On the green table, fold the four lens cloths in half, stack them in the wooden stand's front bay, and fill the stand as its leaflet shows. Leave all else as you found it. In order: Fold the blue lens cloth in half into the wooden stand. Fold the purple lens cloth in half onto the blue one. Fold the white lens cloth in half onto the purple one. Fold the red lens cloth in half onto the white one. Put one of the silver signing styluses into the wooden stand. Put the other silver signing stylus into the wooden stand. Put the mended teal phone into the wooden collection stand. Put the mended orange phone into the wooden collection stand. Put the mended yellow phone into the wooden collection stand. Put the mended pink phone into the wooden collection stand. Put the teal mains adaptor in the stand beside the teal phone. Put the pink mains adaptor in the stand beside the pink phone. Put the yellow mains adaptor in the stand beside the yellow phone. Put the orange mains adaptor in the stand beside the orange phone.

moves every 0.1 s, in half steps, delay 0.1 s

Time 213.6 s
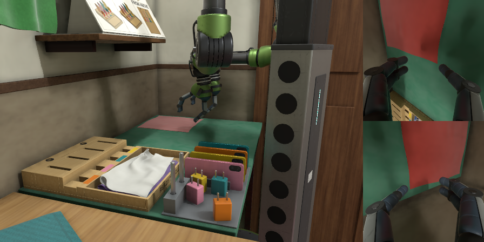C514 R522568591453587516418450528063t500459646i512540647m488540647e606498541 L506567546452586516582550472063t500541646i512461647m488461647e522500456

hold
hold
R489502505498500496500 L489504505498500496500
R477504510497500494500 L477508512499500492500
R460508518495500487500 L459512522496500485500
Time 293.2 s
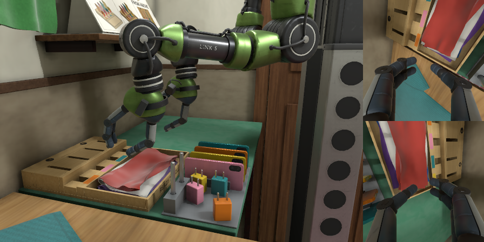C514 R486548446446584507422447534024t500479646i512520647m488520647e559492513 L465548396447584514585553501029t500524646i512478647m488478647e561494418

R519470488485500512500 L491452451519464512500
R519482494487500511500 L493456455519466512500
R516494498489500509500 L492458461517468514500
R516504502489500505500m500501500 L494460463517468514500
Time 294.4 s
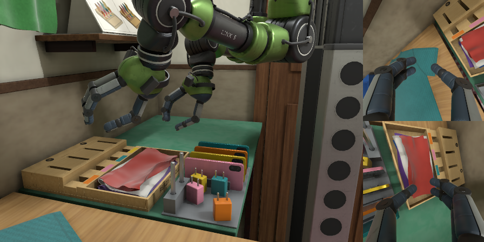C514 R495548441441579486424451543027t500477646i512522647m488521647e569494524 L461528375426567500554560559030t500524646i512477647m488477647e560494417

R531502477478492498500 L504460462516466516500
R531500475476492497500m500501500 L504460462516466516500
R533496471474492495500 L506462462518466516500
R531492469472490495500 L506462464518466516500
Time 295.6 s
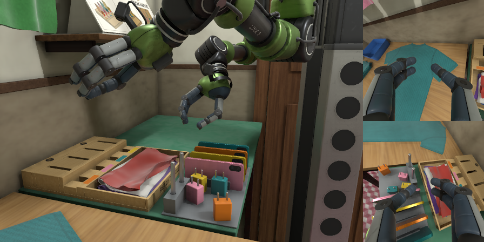C514 R508541424448565444417478551029t500476646i512523647m488522647e575494532 L464511358419552473495539592030t500524646i512477647m488477647e564494421

R514452465460498500500 L510472481528466517500
R507448469460502502500 L510474483530466517500
R503444472460504502500 L509476487532464518500
R498444478462506502500 L511478491532466518500
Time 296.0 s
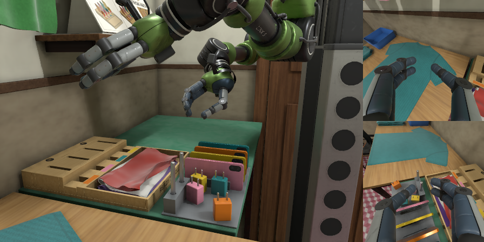C514 R509533418448551431417489555029t500476646i512523647m488522647e577493533 L465507354420550466474521594030t500524646i512477647m488477647e565493424

R494446481464506502500 L511482495531470515500
R491452487470506503500 L508484497527474513500
R493462491476506501500 L506490497521480510500
R494474495484506502500 L506494499515486508500
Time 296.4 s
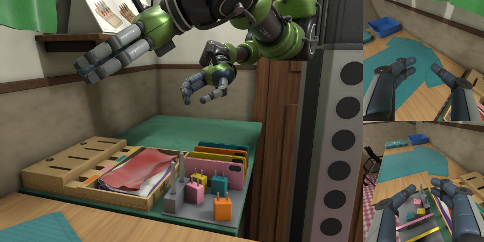C514 R508525415445537425419498559029t500476646i512523647m488522647e577493534 L466505353422550462458504591030t500524646i512477647m488477647e567493427

hold
hold
hold
hold
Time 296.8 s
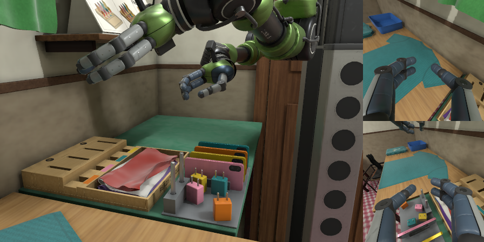C514 R507523415444534425420500560029t500476646i512523647m488522647e578493535 L466504353422550461455500589030t500524646i512477647m488477647e568493427

hold
R502506500e500508500 L502506500e500508500
R502520500e500520500 L502518500e500520500
R502536500e500536500 L502536500e500536500
R502552502e500548498 L502552502e500548500
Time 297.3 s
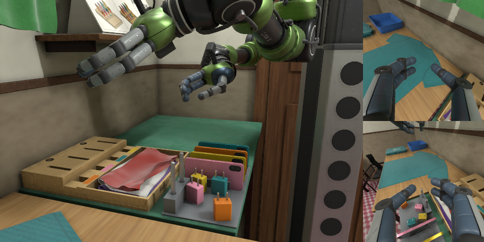C514 R507526415444534425420500560029t500476646i512523647m488522647e577496534 L466507353422550461455500589030t500524646i512477647m488477647e567495427

R502564502e498554498 L502564502e502554502
R502562502e500556498 L502562502e502556500
R502558502e500556498 L502558502e500556500
R502556500e500556500 L502556500e500556500
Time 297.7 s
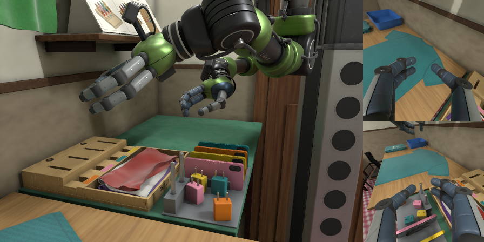C514 R507536415444534425420500560029t500476646i512523647m488522647e577505534 L466517353422550461455500590030t500524646i512477647m488477647e568504428

R502556500e500556500 L502554500e500556500
R502554500e500556500 L502552500e500556500
R502552502e500556500 L502552502e500556500
R502554502e500556500 L502552502e500556500
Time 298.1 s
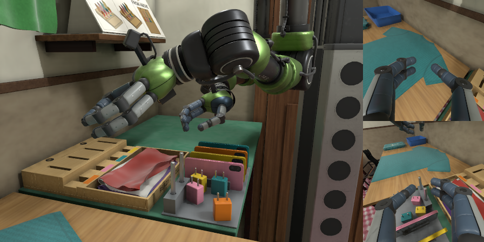C514 R507545415444534425420500560029t500476646i512523647m488522647e577514534 L466526353422550461455500589030t500524646i512477647m488477647e568513428

R502554502e500556500 L502552502e500556500
R502550502e500556500 L502548502e500556498
R502538500e500554500 L502538500e498554498
R502522500 L502524500
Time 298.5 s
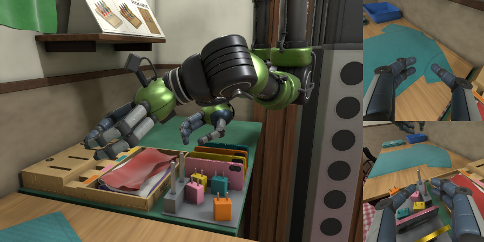C514 R507553415444534425420500560029t500476646i512523647m488522647e577523534 L466534353422550461455500590030t500524646i512477647m488477647e568522427

R502510500
hold
L502500502
hold
hold
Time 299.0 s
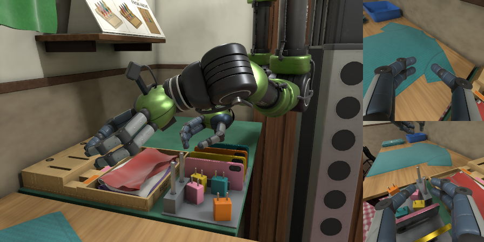C514 R507555415444534425420500560029t500476646i512523647m488522647e577525534 L466536353422550461455500589030t500524646i512477647m488477647e567525427

R498502498
R496506496
R491510489
R488514485t500501500i500499500
R484516480500498500500
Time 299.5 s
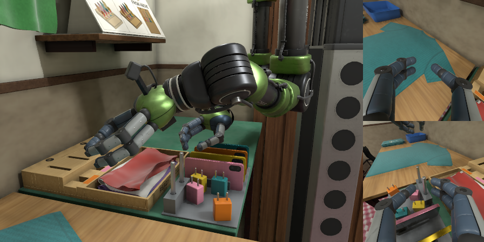C514 R506556413444534425420500560029t500476646i512523647m488522647e576525533 L466536353422550461455500589030t500524646i512477647m488477647e567525427

R482520476m500499500
R481522474
R481522474t500501500i500499500
R482522476
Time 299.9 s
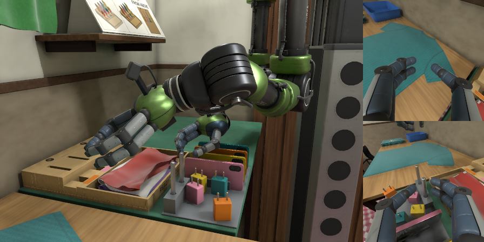C514 R503559409444534424420500559027t500477646i512522647m488522647e572525528 L466536353422550461455500589030t500524646i512477647m488477647e567525427

R484518478
R488516483
R491510487
R495506493
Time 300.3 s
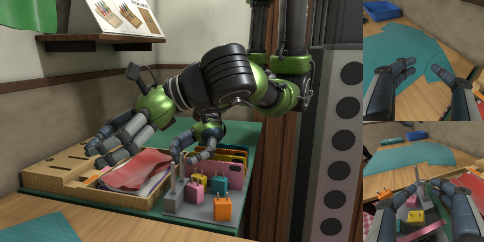C514 R500562406444534424420500559026t500478646i512521647m488521647e569525524 L466536353422550461455500589030t500524646i512477647m488477647e567525427

hold
hold
hold
Rt500505500i500496500m500495500
Rt500506500i500495500m500494500
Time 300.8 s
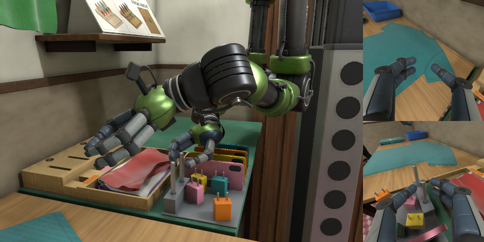C514 R499563405444534424420500559026t500478646i512521647m488521647e569525524 L466536353422550461455500590030t500524646i512477647m488477647e567525427

Rt500506500i500495500m500494500
Rt500506500i500495500m500494500
Rt500506500i500495500m500494500
Rt500506500i500495500m500494500
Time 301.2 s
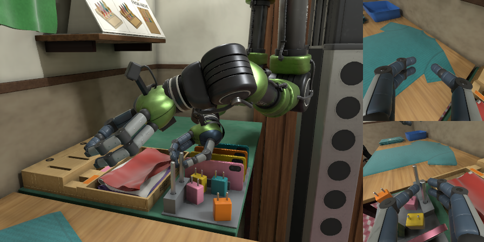C514 R499563405444534424420500559012t500485646i512515647m488514647e569525524 L466536353422550461455500590030t500524646i512477647m488477647e567525427

Rt500506500i500495500m500493500
Rt500506500i500495500m500493500
Rt500505500i500495500
Rt500501499i500494500m500498499
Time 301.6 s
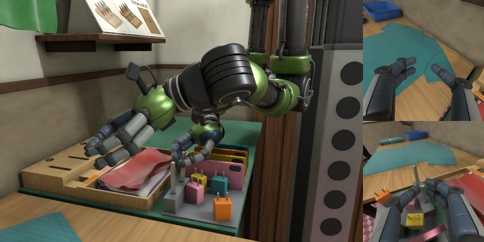C514 R499563405444534424420500559001t500491646i512510647m488509648e569525524 L466536353422550461455500590030t500524646i512477647m488477647e567525427

Rt500503499i500499500m500496498
Rt500508496i500496498m500491496
Rt500514494i500493496m500487495
Rt500516492i500491495m500485493
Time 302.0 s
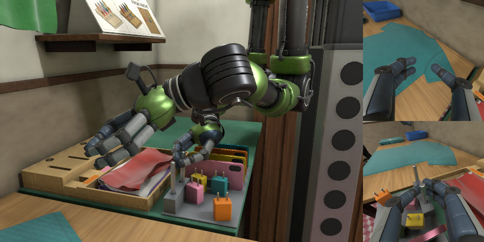C514 R499563405444534424420500559000t500493646i512506646m488508648e569525524 L466536353422550461455500590030t500524646i512477647m488477647e567525427

Rm500485493
Rm500484493
Rt500512494
hold
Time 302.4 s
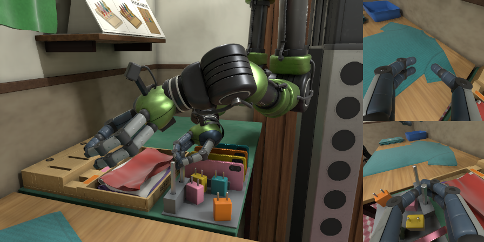C514 R499563404444534424420500559000t500496644i512503644m488507647e569525523 L466536353422550461455500589030t500524646i512477647m488477647e568525427

hold
R502498502
hold
hold
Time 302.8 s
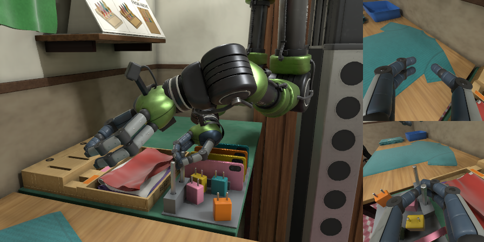C514 R499563404444534424420500559000t500496644i512503644m488505647e569525523 L466536353422550461455500590030t500524646i512477647m488477647e568525427

hold
Rt500511495m500488494
Rt500505498i500498499m500495498
Rt500499500i500501500m500501500
Rt500498500i500502500m500502500
Rt500497500i500503500m500503500
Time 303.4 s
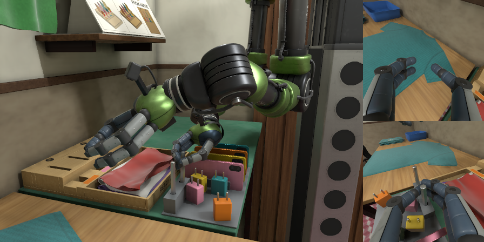C514 R499563404444534424420500559000t500494645i512504645m488507648e569525523 L466536353422550461455500590030t500524646i512477647m488477647e568525427

Rt500497500i500504500m500504500
Rt500490500i500511501m500511499
Rt500485500i500512502m500512499
Rt500488500m500509499
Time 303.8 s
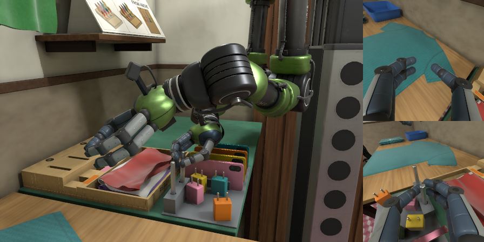C514 R499563405444534424420500559011t500486645i512513645m488515647e569525523 L466536353422550461455500590030t500524646i512477647m488477647e567525427

Rt500494500i500506501
hold
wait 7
R504498502498498502500
R505500507
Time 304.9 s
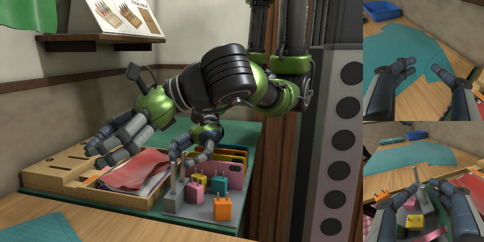C514 R499563405444534424419500559022t500479645i512519646m488519646e569525523 L466536353422550461455500590030t500524646i512477647m488477647e567525427

R505500509496494502500
R505500509494492503500
R505500509489488505500
R505500509487488507500
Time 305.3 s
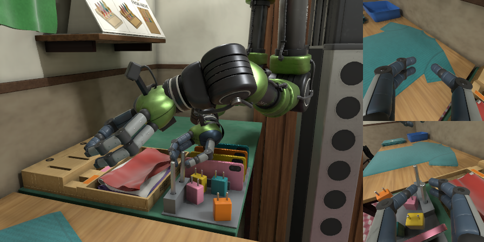C514 R500563405446532422418500557022t500479645i512519646m488519646e569525524 L466536353422550461455500590030t500524646i512477647m488477647e567525427

R503500508487486509500
R503498506485486508500
R503498508487486509500
R505498507487486509500
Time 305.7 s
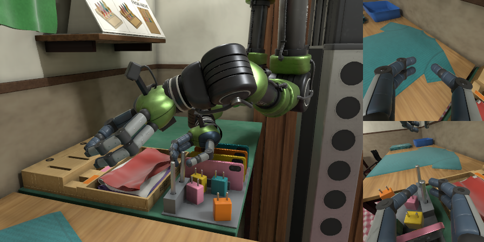C514 R500563406451523416413501550022t500479645i512519646m488519646e568525523 L466536353422550461455500590030t500524646i512477647m488477647e567525427

R503498506489490507500
R503498506491492505500
R504498504494494503500
hold
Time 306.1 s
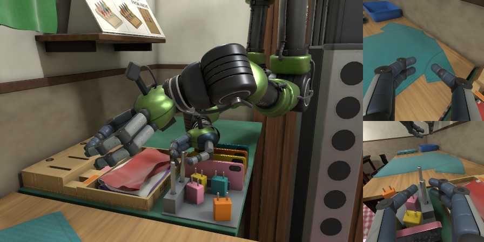C514 R501562407456517412411500545022t500479645i512519646m488519646e567525522 L466536353422550461455500590030t500524646i512477647m488477647e567525427

R502500502
hold
hold
hold
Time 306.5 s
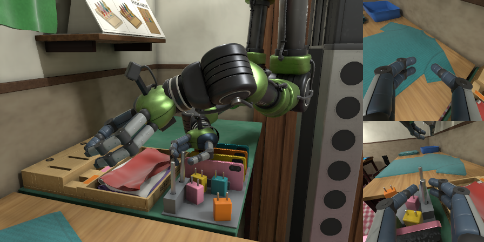C514 R501562407457516411410500544022t500479645i512519646m488519646e567525522 L466536353422550461455500590030t500524646i512477647m488477647e567525427

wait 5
Rt500503500i500496500m500496500
Rt500504500
Rt500504500i500496500m500496500
Rt500504500i500496500m500495500
Rt500504500i500496500
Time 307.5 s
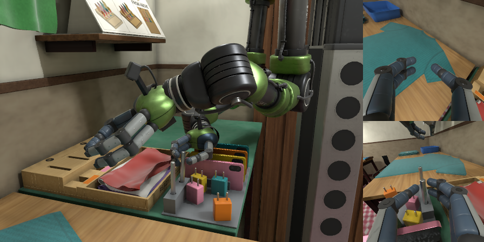C514 R501562407457516411410500544014t500484645i512514646m488515646e567525522 L466536353422550461455500590030t500524646i512477647m488477647e567525427

Rt500504500i500496500m500495500
Rt500504500i500496500m500495500
Rt500504500i500496500m500495500
Rt500499500i500495500m500501500
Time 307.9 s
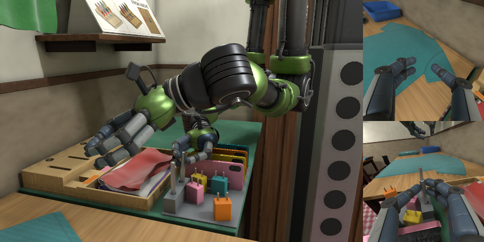C514 R501562407457516411410500544007t500487646i512511647m488512647e567525522 L466536353422550461455500590030t500524646i512477647m488477647e567525427

Rt500502499i500499499m500498499
Rt500505498i500497499m500495498
Rt500510496i500496497m500493497
Rt500509497
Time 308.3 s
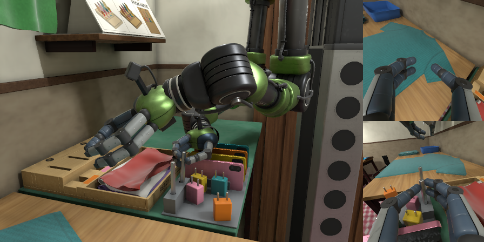C514 R501562407457516411410500544006t500487645i512510646m488511647e567525522 L466536353422550461455500590030t500524646i512477647m488477647e567525427

Ri500495498m500494498
Rt500507497
hold
hold
